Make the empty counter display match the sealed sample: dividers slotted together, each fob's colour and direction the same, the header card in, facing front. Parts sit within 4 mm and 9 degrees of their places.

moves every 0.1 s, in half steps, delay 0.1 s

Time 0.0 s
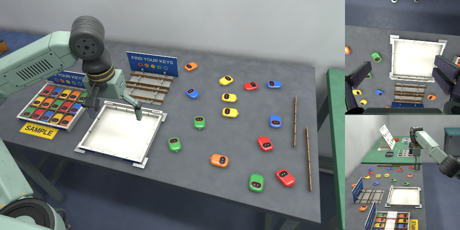C550 R447635365500600500403500523120e365604345

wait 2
R500502500e498496501
Re494490502
Re492484503
Re492482503
Re492482503
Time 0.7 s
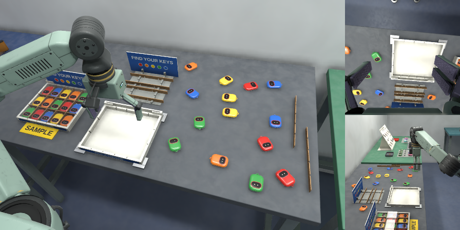C550 R447635365500600500403500523120e364602345

Re492480503
Re492480503
Re495482503
R500498500e495486503
Re497490502
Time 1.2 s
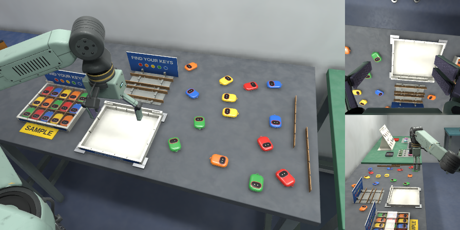C550 R447635365500600500403500523120e362597346

hold
hold
hold
B501497499
B505490497
B509482493
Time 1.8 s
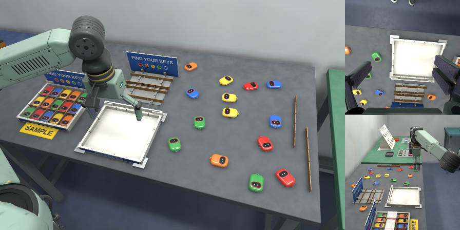C550 R448635365500600500403500523120e362596346

B513474490
B516467488
B518463487
B519461486
B518463487
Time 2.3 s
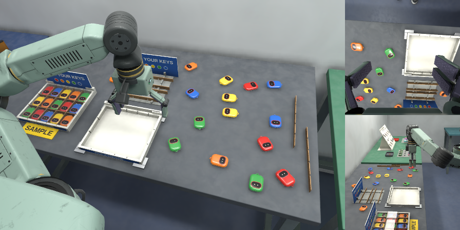C550 R468635367500600500404500527120e382596351

B516466488
B514471490
B511478492
B507486495
hold
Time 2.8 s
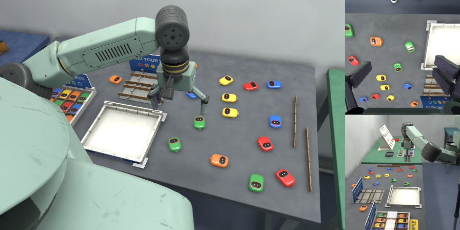C550 R492635368500600500405500530120e405596356

hold
hold
hold
hold
hold
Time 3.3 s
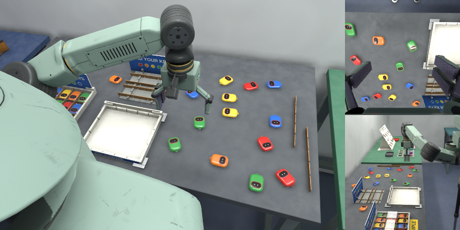C550 R494635368500600500405500531120e407596356

hold
R493500501500498500460
R486500501500498500460
R480500501500498500460
R480500501500498500460
R487500500500498500460
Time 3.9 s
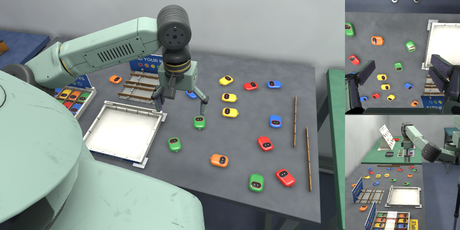C550 R491635368500600500404500530105e405597355

R496500501500498500460
R500500500500500500467
hold
R500500500
hold
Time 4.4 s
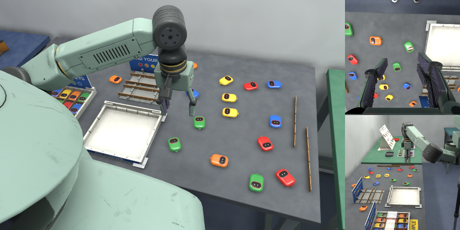C550 R490635368500600500404500529060e403598354

hold
R513500497
R529500492500500500464
R557500485
R578500478
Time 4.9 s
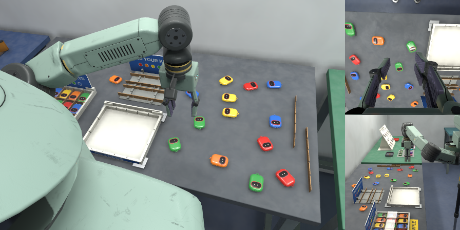C550 R494635367500600500404500529050e406597356

R595500475
R601502472e595464531
R605506471500500500500e601486539
R605512471e608510544
R604528473e604514537
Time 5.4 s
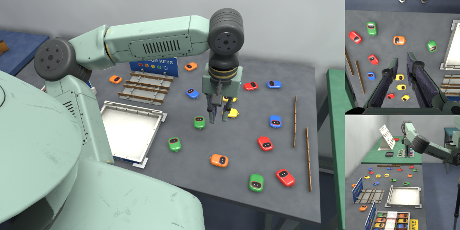C550 R520636360499600500404499529018e428590365

R601540472
R594550473
R591558476
R589566477
R585566478
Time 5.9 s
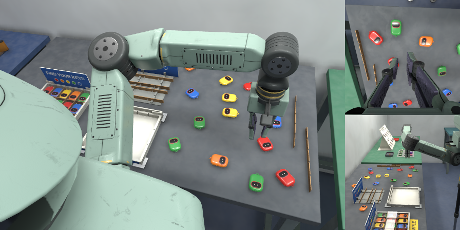C550 R545648353499600500404499529018e455593372

R586568477
R585566478500498497500
R586566477
R589564477
R588558478
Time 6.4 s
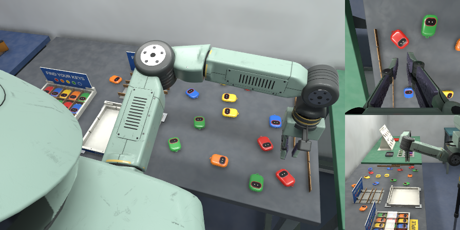C550 R568665347499600500404499528018e479601372

R583550479
R564536484
R539520491
R517510496
hold
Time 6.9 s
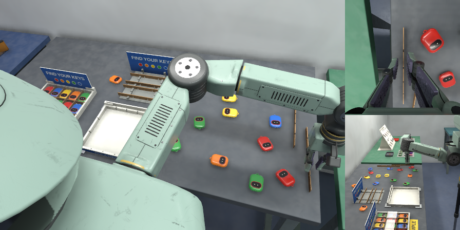C550 R585675343499600500404499528018e498608367

R500500500
hold
R500500503
R503500513
R506500526
R507504543
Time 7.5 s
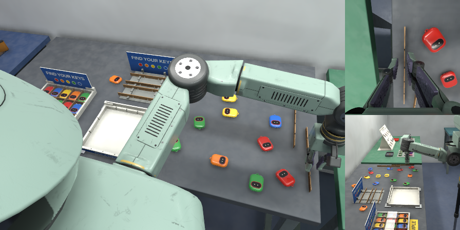C550 R585675344500600500404500528018e498608367

R508508555
R507518543
R504528525
R503526510
R503518503502500499482
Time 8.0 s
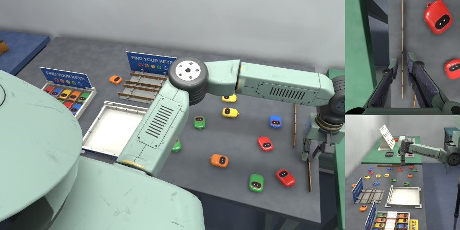C550 R587679354500600500404500528018e498612368

R500510500
hold
R500502500
hold
hold
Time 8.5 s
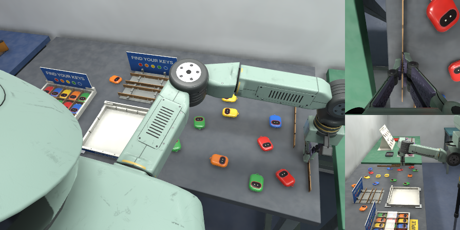C550 R587682354500600500404500528002e498613368

hold
hold
R500488500
R500476500
R500468500
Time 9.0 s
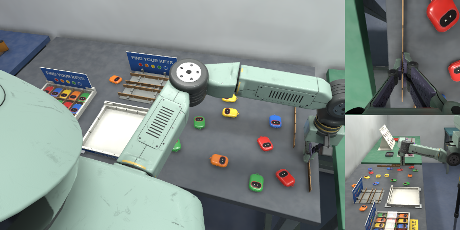C550 R587681354500600500404500528001e498612368

R500470500
R500482500
hold
R500500500
hold
R498500501
R488500504500496500500
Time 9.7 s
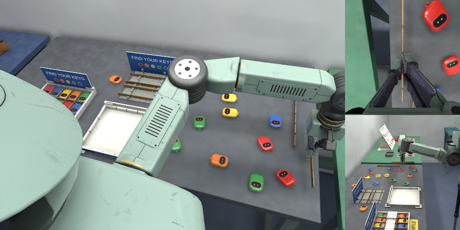C550 R587675354500600500404500528001e497610368

R473498509500492500500
R447496514500484500500
R424496523502478499500
R406496527502474499500
R399494528503470500500
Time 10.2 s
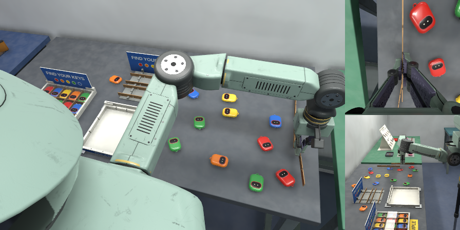C550 R577675357501600501402501517001e487607372

R397494529501468502500
R396496530501470502500
R396496530502470499500
R394494531502470499500e391472493
R394494531502468499500e393476486
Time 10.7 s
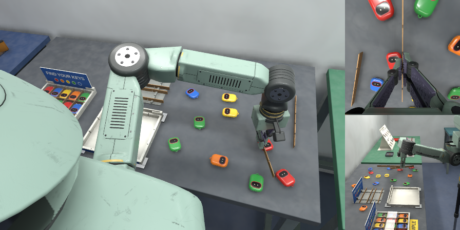C550 R550673365502600504400502490001e459602375

R396496530502470499500
R396496530502470499500
R396494530502470499500e393520479
R393494530502468499500e391530473
R396496530502470499500
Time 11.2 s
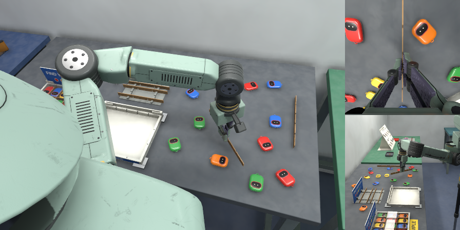C550 R522672373503600507407505463001e430600370

R396496530502470499500
R397496529502470499500
R396498530502470499500
R394500531502468496500
R396500530502470496500
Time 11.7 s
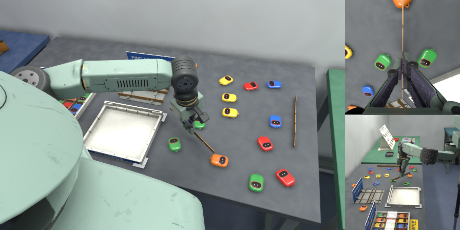C550 R494671381503600509421508439001e404602357

R396500530502470499500
R394500531502470499500
R396500530502470496500
R396500530502470496500
R396500530502470496500
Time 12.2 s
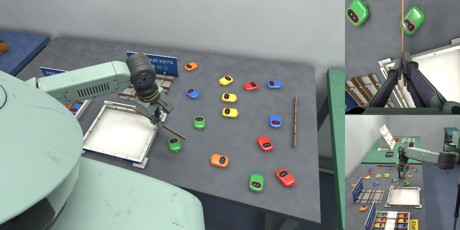C550 R467671389504599512441512420001e385605337

R400502529502470496500
R406504527502472496500
R428514519502478499500
R449522513502484499500
R474524506500490500500
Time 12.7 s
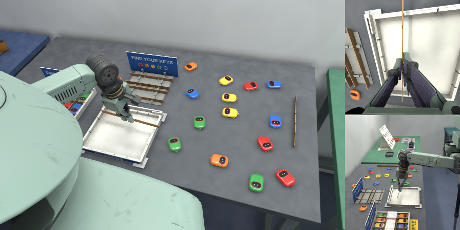C550 R442672395505599514463515408001e376608322

R490518500
hold
R502502499
hold
hold
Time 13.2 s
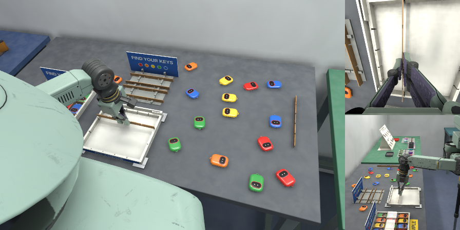C550 R438676396504599515468515407001e375610320

R499502498500498500500
R496506498500496500500
R496506498
R499504498
R500502497
R499502496
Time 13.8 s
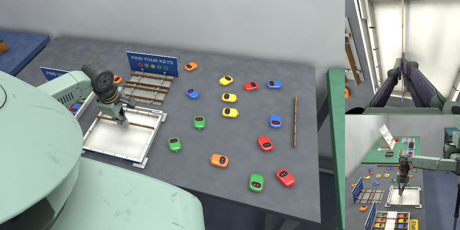C550 R438677396504599515469515406001e375610320

hold
R499502498
R500502500
R500504503
hold
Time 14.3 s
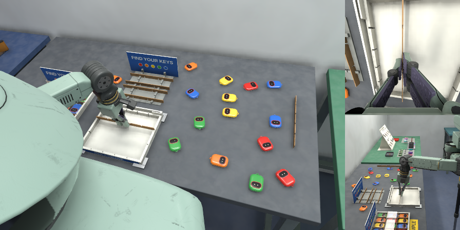C550 R438677395504599515469515406001e374611319

hold
hold
R501502502494500502500
R503506503485500504500
R503508503481500505500
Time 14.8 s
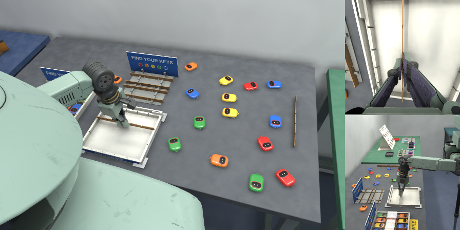C550 R438678396503599512469512406001e375610321

R501510504482500507500
R500510503488500504500
R501510502494500502500
R500508500498500501500
hold
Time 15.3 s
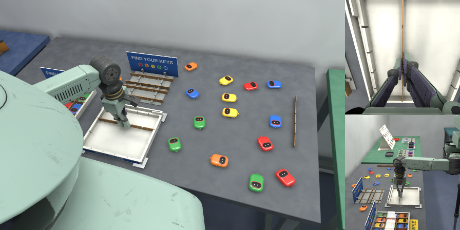C550 R438680396500600500469500405001e379610328

hold
R500502500500500500514
R500502500500500500506
hold
hold
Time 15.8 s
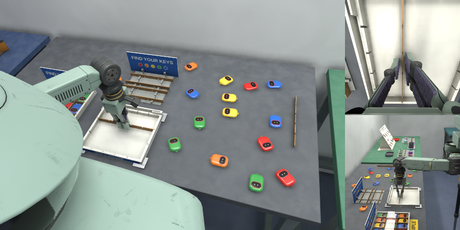C550 R438681396500600500469500405012e379610329

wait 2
R500488500
R500476500
R504462499
R512458498500504500506
R533468496500510500500
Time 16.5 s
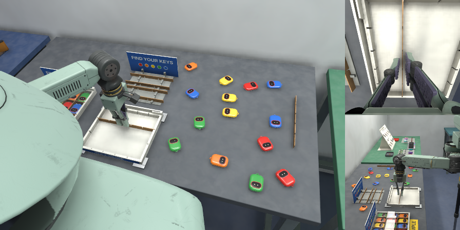C550 R439675396500600501469500405012e379608328

R557484495500518500500
R585496491498526501500
R601500488498530501500
R608500487499532498500
R611500488500534497500
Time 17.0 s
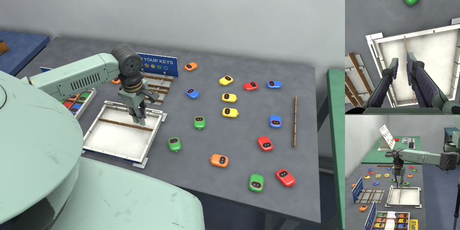C550 R458672394499600500450499413018e385605338

R609500489500534500500
R606500489500534500500
R608500487499534498500
R611500488500534497500
R609500489502532499500
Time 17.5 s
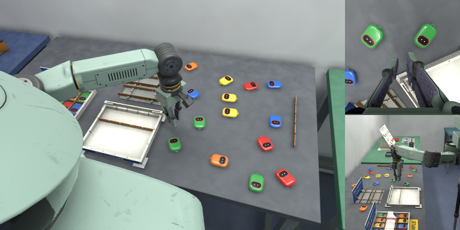C550 R487672391499600500425499433018e402605356

R606500489500532500500
R606500489499534498500
R610500486500534497500
R606500489502532499500
R606500489502532499500
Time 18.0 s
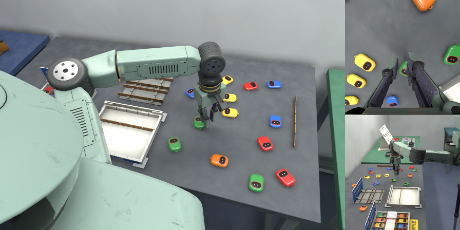C550 R516672388500600500409500459018e425606370

R606500489500532500500
R611500488500534500500
R611500488500534497500
R611500488500534497500
R609500489502534499500
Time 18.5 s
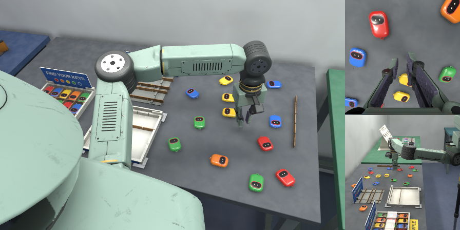C550 R545672385500600499401499488018e452609377

R609500489502534499500
R606500489502532499500
R606500489502532499500
R599506489500530497500
R591514491500528497500
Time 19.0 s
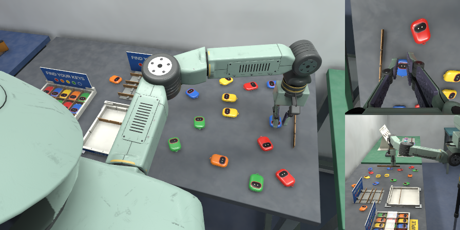C550 R574672381499600499402499519018e481612374

R566518496503520497500
R543516496503514497500
R518508501
R504502502
hold
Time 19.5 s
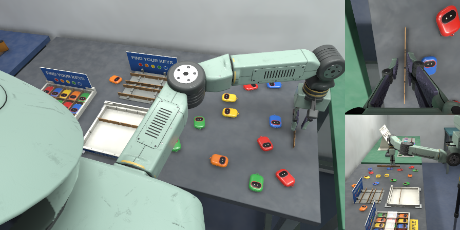C550 R586675380500600500405500532018e496615369

R498500501500500500500
hold
hold
R502500512
R506500526
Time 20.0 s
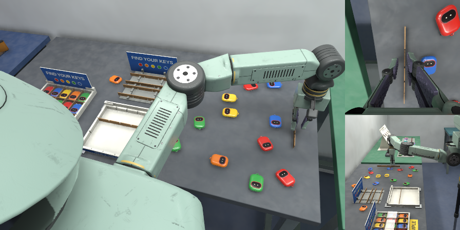C550 R586675380500600500405500532018e496615369

R510504541
R512510550
R508520542
R504526525
R502524509
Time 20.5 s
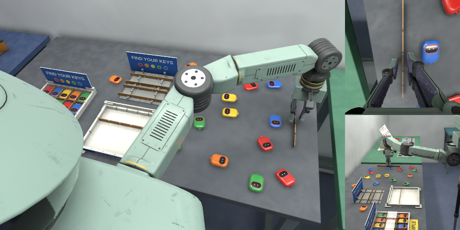C550 R588678391500600499405500532018e501618368

R500518503502500499482
R500510500
R500504500500500500500
hold
hold
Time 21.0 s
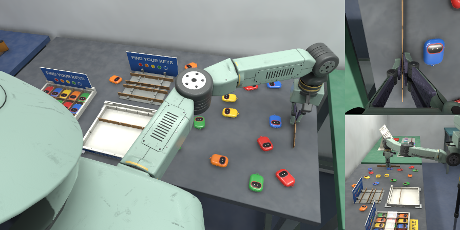C550 R588682391500600500405500532002e501620368

hold
R500488500
R500476500
R500468500
R500470500
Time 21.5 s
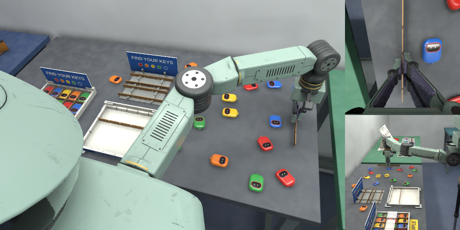C550 R588678391500600500405500532001e501619368

R500482500
hold
hold
hold
R487500500500496500500
R470500498502492499500
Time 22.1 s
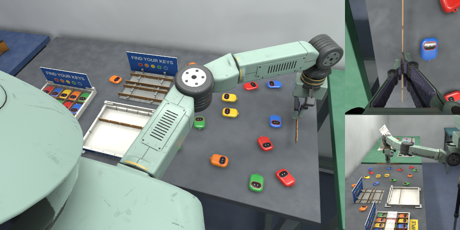C550 R588675391500600500405500532001e501617367

R445496498502484499500
R422496496502476499500
R403496494500472500500
R393496491500470500500
R390494491500468500500
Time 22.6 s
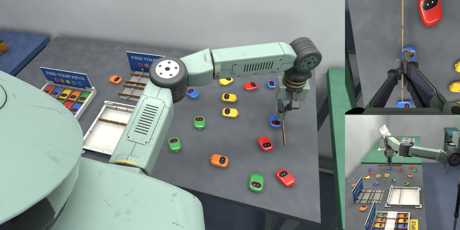C550 R572675390501600502401501516001e482614374

R388494492500468500500
R391494493500470500500
R390494494502468499500
R390494494502468499500
R390494494500468497500
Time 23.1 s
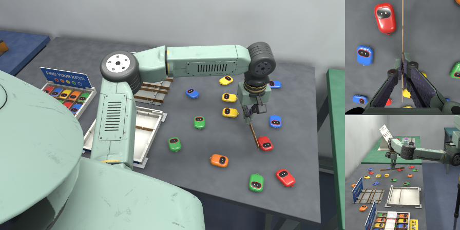C550 R544673388502600505401503488001e452609377

R390496494499468498500
R390494494500468500500
R388494492502468499500
R391496493500468497500
R390496494500468497500
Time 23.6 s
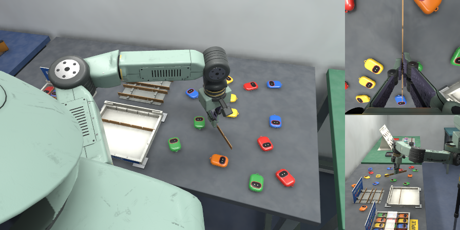C550 R515671386503600508408506460001e423605369

R393496494500470497500
R393498494502470499500
R388498492500468497500
R388500492500468497500
R390500494500468497500
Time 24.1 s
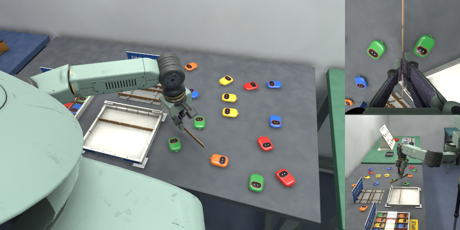C550 R486671384504599510424510436001e397604351

R390500494500468497500
R391500493502468496500
R391500493502468496500
R394500493502470496500
R393502494500470497500
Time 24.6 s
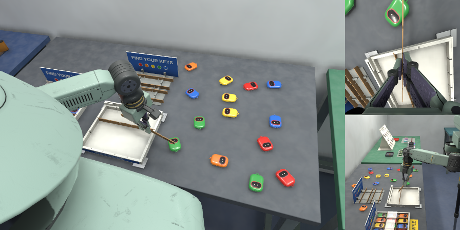C550 R457671382505599513446514417001e378607326

R401504495500472497500
R422514496500478497500
R445522496500482497500
R473522496
R490518498500496500500
